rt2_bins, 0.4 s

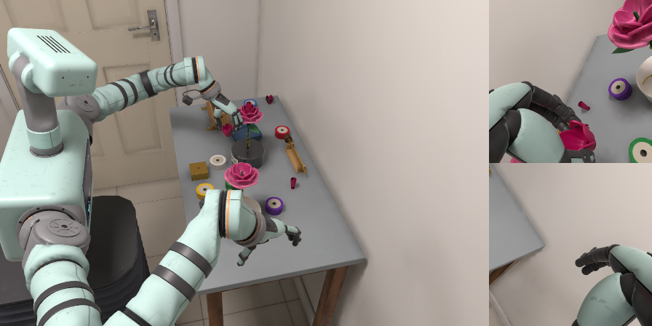R 479 -311 1109, 0 0 -100, 97 26 0, 81, tips 13 -20 98, 18 98 99, 3 98 100. L 498 201 1035, -1 1 -100, -88 47 1, 25, tips 13 -21 104, 18 -58 105, 4 -59 105. Base. Camera 322 -749 1754, 18 73 -67, 97 -23 1

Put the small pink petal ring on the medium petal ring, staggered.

0 128 128 128 128 128 128 1 128 128 128 128 128 128 128 128 128 145 57 155 127 128 126 223 128 128 128 128 128 128 128 128 128 128 128 128
